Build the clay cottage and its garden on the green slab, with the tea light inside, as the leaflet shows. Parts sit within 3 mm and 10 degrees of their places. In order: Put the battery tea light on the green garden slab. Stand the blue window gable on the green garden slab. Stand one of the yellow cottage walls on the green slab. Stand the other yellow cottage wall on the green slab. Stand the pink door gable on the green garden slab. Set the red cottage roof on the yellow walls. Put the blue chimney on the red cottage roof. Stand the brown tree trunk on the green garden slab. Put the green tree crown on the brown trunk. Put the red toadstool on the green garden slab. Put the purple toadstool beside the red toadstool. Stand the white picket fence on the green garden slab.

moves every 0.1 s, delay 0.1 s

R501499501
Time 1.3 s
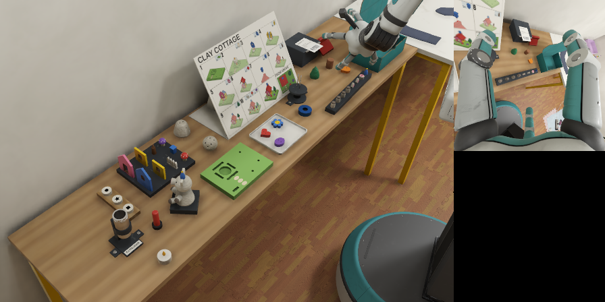C544 R599690568497557582599515493158t500410647i585472647m553573647r447573647l415472647e648565514

Ri502499499l498499499
R502500500i510497495l490497495
R502500500i519494489l481494489
Ri518494489l482494489
Ri516495489l484495489
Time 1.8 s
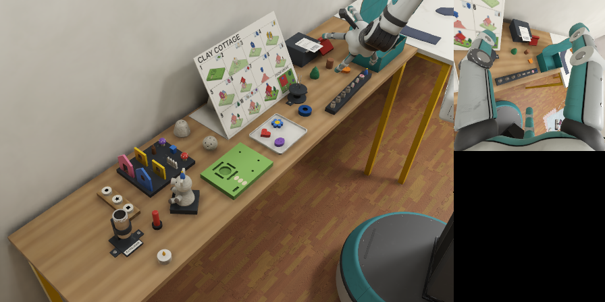C544 R599691568497557582599515493158t500410647i598468640m553573647r447573647l402468640e648565514

Ri512496491l488496491
Ri507498494l493498494
Ri504499496l496499496
hold
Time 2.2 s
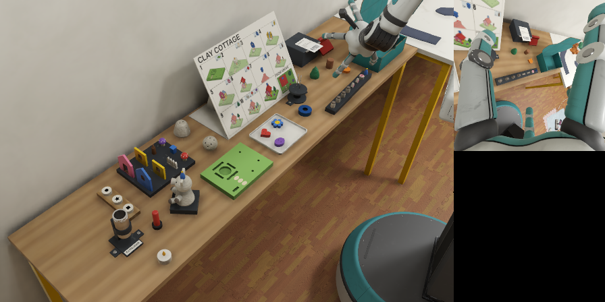C544 R599691568497557582599515493158t500410647i611464631m553573647r447573647l389464631e648565514

R499499496499502503500
R496499490498506508500
R492499480496511515500t500504500m498497500r502497500
R487499471493515521500t500507500m496494500r504494500
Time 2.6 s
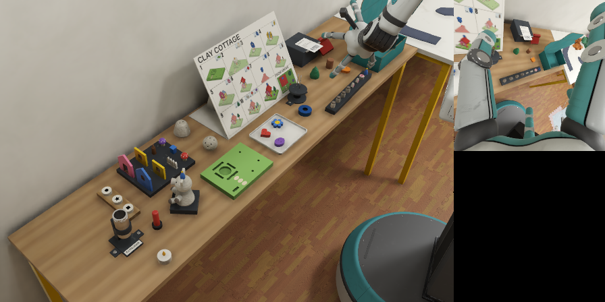C544 R597691565498558581596524486158t500410647i612464629m553573647r447573647l388464629e648565514

R483499464492520525500t500510500m494492500r506492500
R481499460491523527500t500511500m494492500r506492500
R480500459491525528500t500509500m494491500r506491500
R480500458491526527500t500507500m494491500r506491500
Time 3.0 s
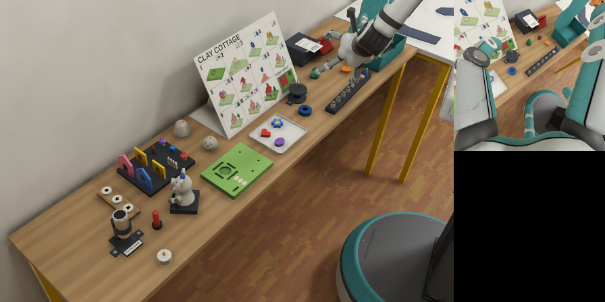C544 R589691548497567574571553454139t500423647i612464629m546563647r454563647l388464629e648565509

R480499458491527526500t500505500m494491500r506491500
R481499458490528526500t500505500m493491500r507491500
R481500459490529525500t500506500m493491500r507491500
R480500459491529524500t500507500m493491500r507491500
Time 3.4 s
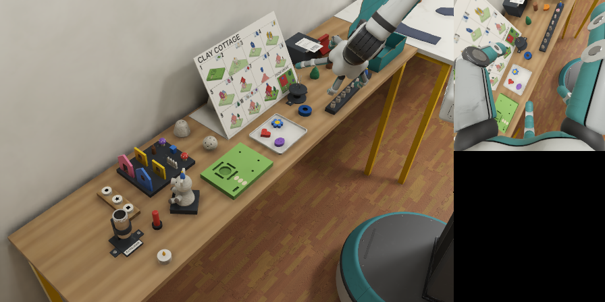C544 R580691528498576565520564425117t500430647i612464629m538553647r462552647l388464629e647566504

R481500461491528521500t500508500m493491500r507491500
R484500465491527519500t500508500m493491500r507491500
R486500468492527518500t500508500m493491500r507491500
R486498469492527517500t500508500m493490500r507490500
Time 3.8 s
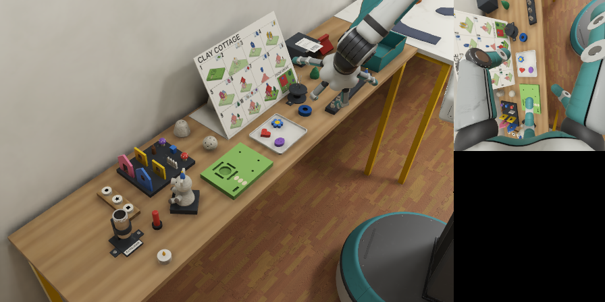C544 R572692510498584555466551421093t500439647i612464629m530542647r470542647l388464629e643568500

R486498468492529517500t500509500m493490500r507490500
R485498466491532517500t500510500m493490500r507490500
R484498464491533517500t500510500m497495500r503495500
R483497464491534516500t500511500m497496500r503496500
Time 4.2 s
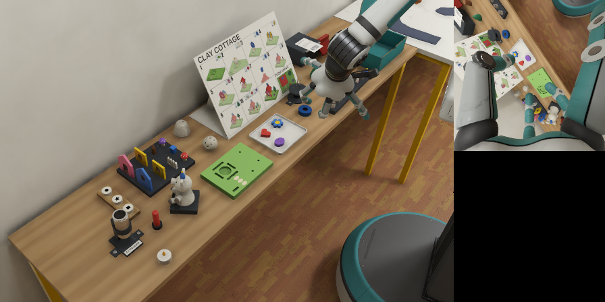C544 R565692495499590544423527443068t500450647i612464629m522531647r478531647l388464629e640570496

R483497463491535515500t500511500
R484498464491535514500t500505499m499498499r501498499
R485498466491533512500t500507497i499500501m495493497r505493497l501500501
R486497469492531510500t500502500i501500500m500499500r500499500l499500500
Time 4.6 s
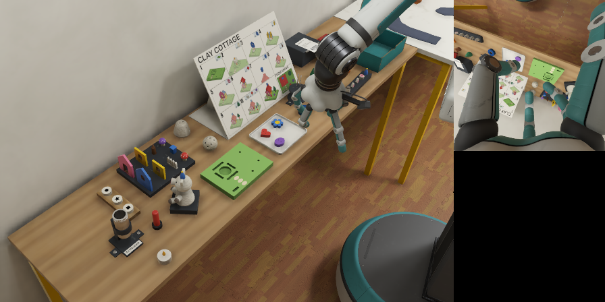C544 R558691478499594533401503490056t500461647i612464629m521528647r479528647l388464629e636574492

R489498476493525507500t500501500m499499500r501499500
R493499484495517505500t500507498i497501503m497496498r503496498l503501503
R497499491497509503500t500515494i494502505m493490495r507490495l506502505
R500498497499503502500t500501501i499500500m502502501r498502501l501500500
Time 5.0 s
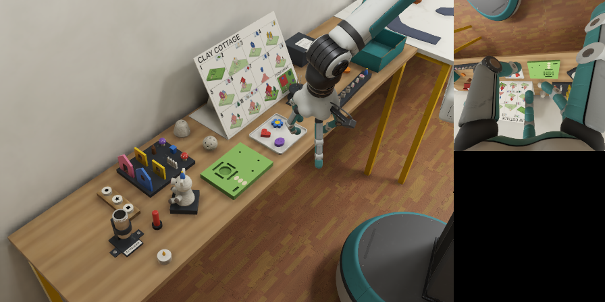C544 R553691468500597525403494523046t500467645i612464630m518524645r482524645l388464630e633577489

Ri502499498l498499498
hold
Rr498504501
hold
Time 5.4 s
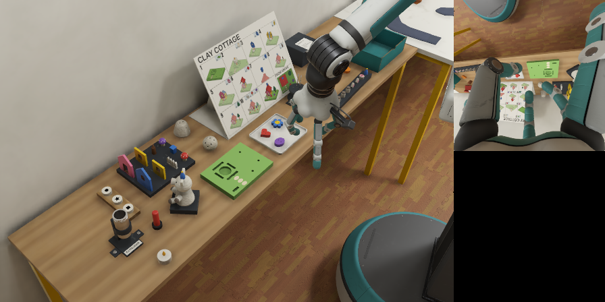C544 R553691467499597524403493525051t500466646i612464629m520527647r480527647l388464629e633577489

Rm500501500
R503498501
hold
hold
hold
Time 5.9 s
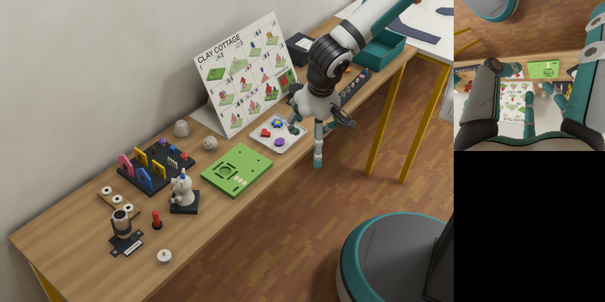C544 R553691467499597524403493524052t500465647i613464629m520528647r480528647l387463629e633577489

B502501500
B508505500
B517511500
B525516500
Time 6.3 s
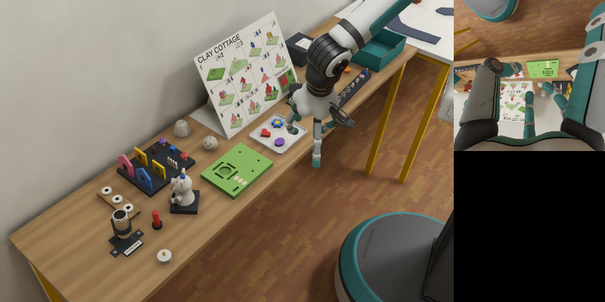C544 R551690467499597524403492524052t500465647i613463629m520528647r480528647l387463629e631577489

B532521500
B538525500
B543527500
B547529500
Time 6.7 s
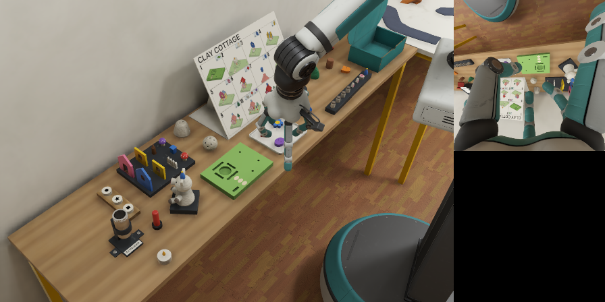C544 R533691465499597525403493524052t500465647i613463629m520528647r480528647l387463629e615577487

B549531500
B550532500
B549531500
B547530500
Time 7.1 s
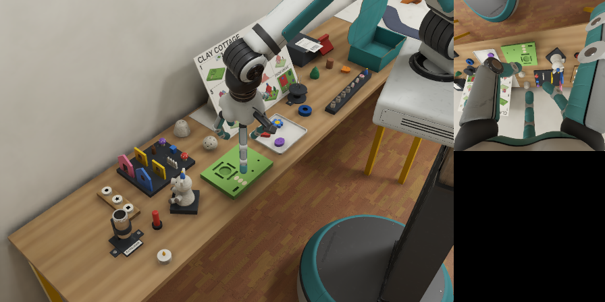C544 R506691462499597524403493524052t500465647i613463629m520528647r480528647l387463629e590577485

B544528500
B540525500
B534521500
B527517500
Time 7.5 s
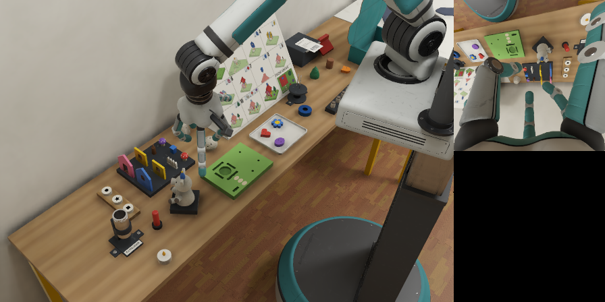C544 R484691460499597524403493524052t500465647i613463629m520528647r480528647l387463629e567576483

B519512500
B511507500
hold
hold
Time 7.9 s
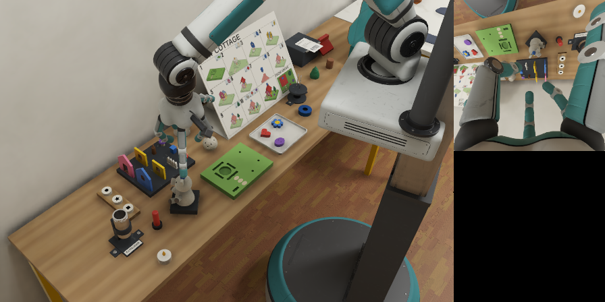C544 R475691459499597524403493524053t500465647i613463629m520528647r480528647l387463629e556576482

hold
hold
hold
hold
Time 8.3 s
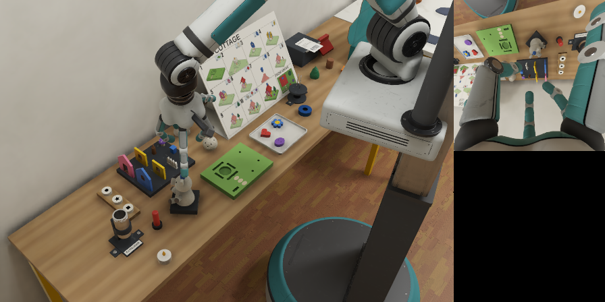C544 R476691460499597524403493524053t500465647i613463629m520528647r480528647l387463629e556577482

hold
hold
R502500500
R501504500e499506499
R501511501e499513499
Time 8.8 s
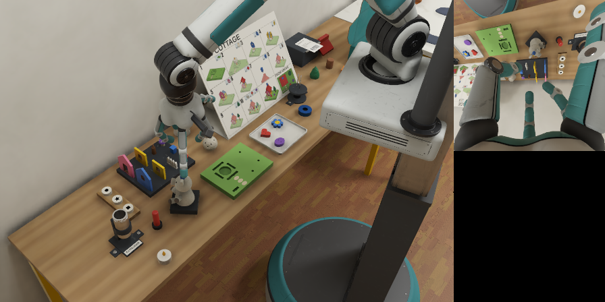C544 R476691459499597524403493524053t500465647i613463629m520528647r480528647l387463629e556577482

R502517501e499519499
R502522501e498522499
R501524500e497523498
R501521500e498522499
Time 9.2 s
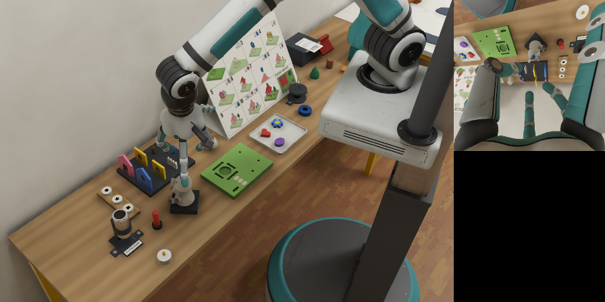C544 R476700460499597525403493524053t500465647i613463629m520528647r480528647l387463629e555584481

R502518501e500521499
R502518501e500521499
R501518501e499521499
R501519500e499521499
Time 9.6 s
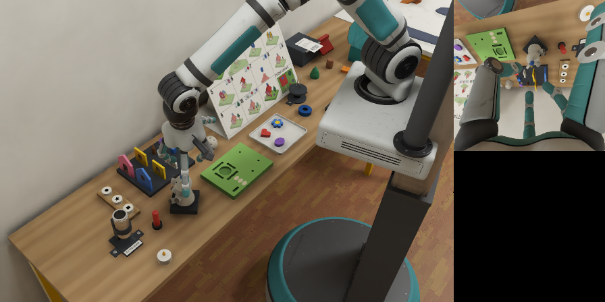C544 R476709460499597525403493524053t500465647i613463629m520528647r480528647l387463629e555593481

R502519500e499521499
R502519500e499521499
R501516501e500520500
R501511501e502518500
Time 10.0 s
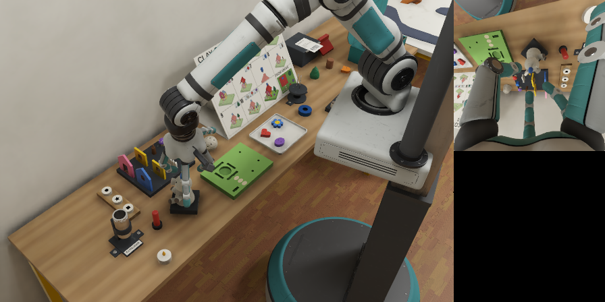C544 R476718459499597525403493524053t500465647i613463629m520528647r480528647l387463629e555602481

R501504500
R502500500
hold
hold
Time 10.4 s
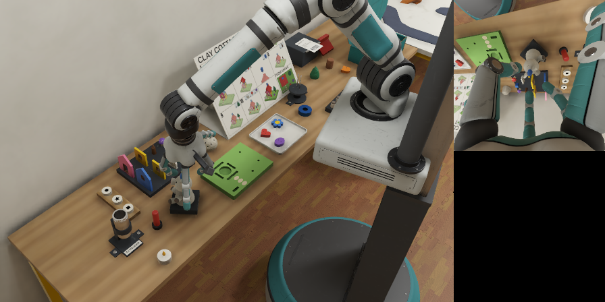C544 R476720459499597524403493524053t500465647i613463629m520528647r480528647l387463629e556607482

hold
R497505493498506501500
R493511484497514503500
R488518474495522505500
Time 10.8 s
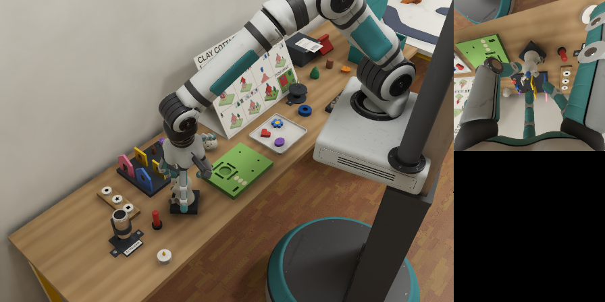C544 R475722457499597523405492531053t500465647i613463629m520528647r480528647l387463629e555607481

R485523467493528506500
R483526464492531505500
R482527464492532504500
R483527464492533504500
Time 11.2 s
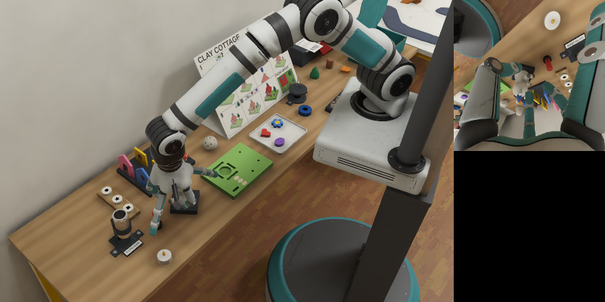C544 R467733442500599513428491569053t500465647i613463629m520528647r480528647l388463629e547617475

R484527466492532503500
R486526472492529502500
R489524479494524502500
R493519487496515501500
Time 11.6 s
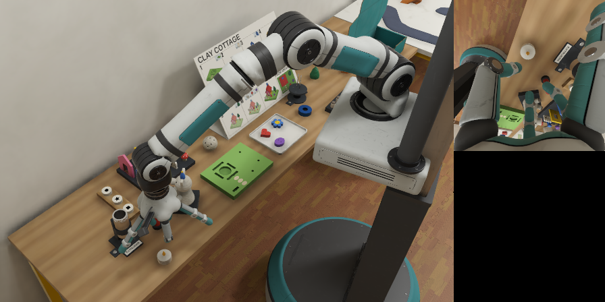C544 R460746428501600503467498594053t500465647i613463629m520528647r480528647l388463629e539630469

R498514495498507501500
R500507499
hold
hold
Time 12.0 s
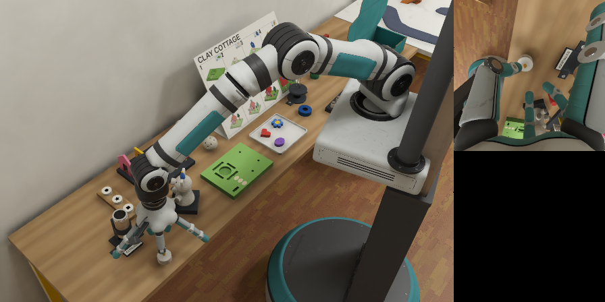C544 R459751425500600500477500597053t500465647i613463629m520528647r480528647l388463629e536636467

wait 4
R503506497
R505514493499500500500
R505520492
R504522494t500502500m499498500r501499500
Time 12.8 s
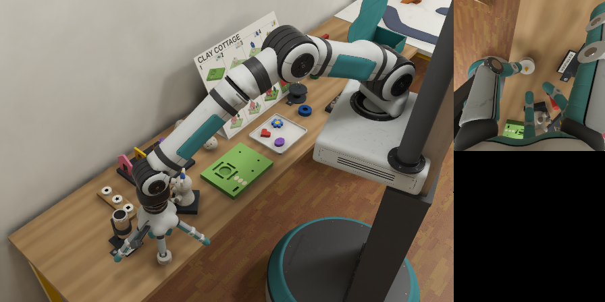C544 R460754423500600500477500597053t500465647i613463629m520528647r480528647l388463629e536638466

R503521498t500505500m497496500r503496500
R502516500t500505500m497496500
R501508501t500505500m497496500r503496500
Rt500505500m497496500r503496500
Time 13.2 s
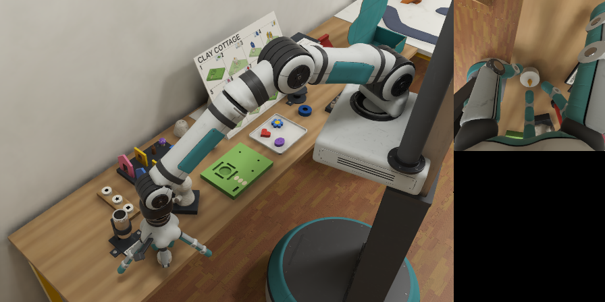C544 R461764422500600500477500597045t500469647i613463629m518525647r482525647l388463629e534643464

Rt500505500m497496500r503496500
Rt500505500m497496500r503496500
Rt500505500m497496500r503496500
Rt500500499m500499500r503496500
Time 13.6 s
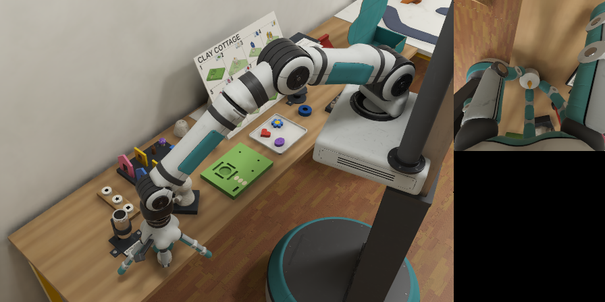C544 R461764422500600500477500597035t500475647i613463629m515521647r485521647l388463629e534644464

Rt500504498m498497498r502497498
Rt500508496i496501504m496494496r503495496l504501504
R502498500t500510496i494502505m495494496l506502505
R503490501t500509496i494502505r503495497l506502505
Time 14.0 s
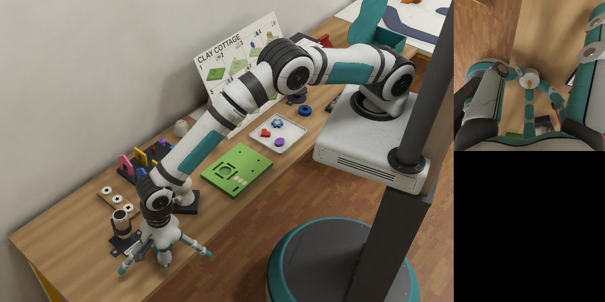C544 R461764422500600500477500597033t500476647i611464631m515520646r486520646l389464631e534644464

R504480504500501500500i494502505r504495498l506502505
R510468510500505500500i494502505l506502505
R517460517500508500500i494502505m496493497l506502505
R523455524500510500500i494502504r505494497l506502504
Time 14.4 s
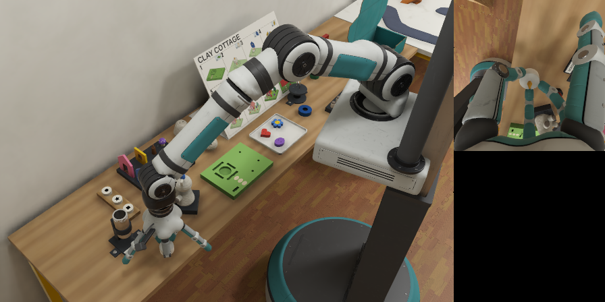C544 R463754425500600499482501598033t500476646i604466637m514520646r485520646l396466637e536636466

R527455529500512500500t500510495i495502504m495492496r505493496l505502503
R529457532500514500500t500511495m494491496r506493496l504501502
R530459535501516499500i496501502l505502503
R530462538501517499500i500500499l506502503
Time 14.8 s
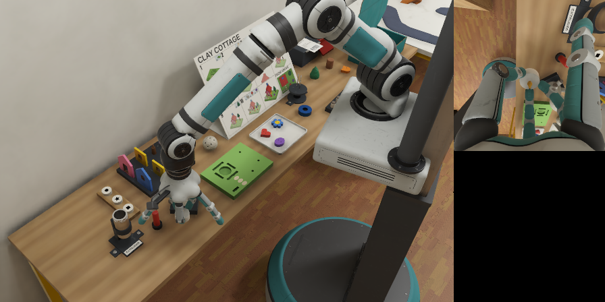C544 R475735438499600499501501600032t500476646i599468641m514520646r486520646l403468641e548615475

R529466542500519499500
R528472547500520499500l504501502
R526481551501520499500l504501502
R524494553501516499500
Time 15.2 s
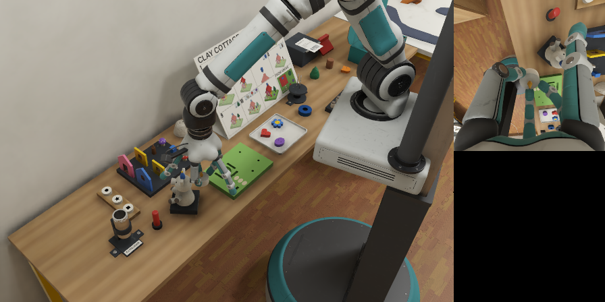C544 R487722458499600499530501595032t500477646i595469643m514520647r486520646l408470644e563600487

R522507555501512500500
R520518554501507500500
R518524551500503500500
R515529546
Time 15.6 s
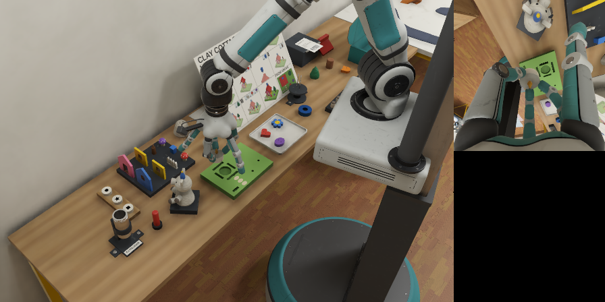C544 R496726481499600499544501590032t500477646i595469643m514520647r486520646l411471645e570595497

R512533540501500500500
R510536531
R508536522
R505533513
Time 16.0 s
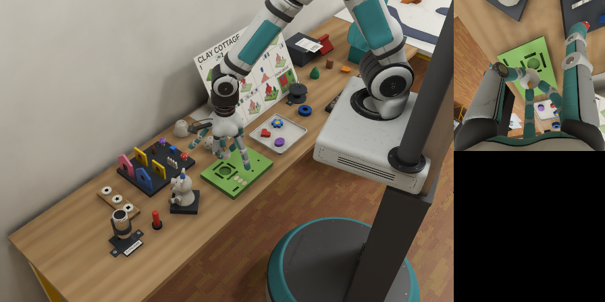C544 R500742497500600499545501589032t500477646i595469643m514520647r486520646l411471645e564598502

R503528507
R502521503
R501514501
R501506500
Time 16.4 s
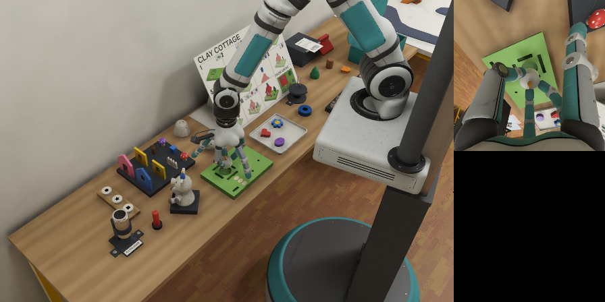C544 R501754500500600500545500589032t500477646i595469643m514520647r486520646l411471645e555603503

hold
hold
hold
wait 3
R501503500
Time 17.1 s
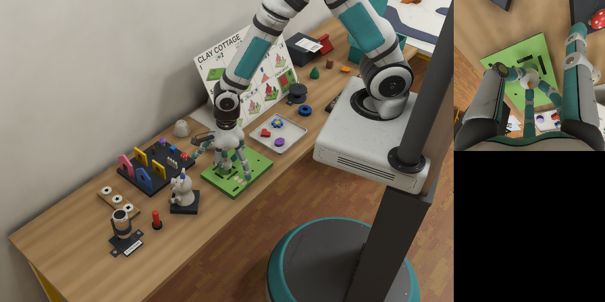C544 R501755500499600500545500589032t500477646i595469643m514520647r486520646l411471645e553604503

R500507500
R499508500
R500507500
R501505500
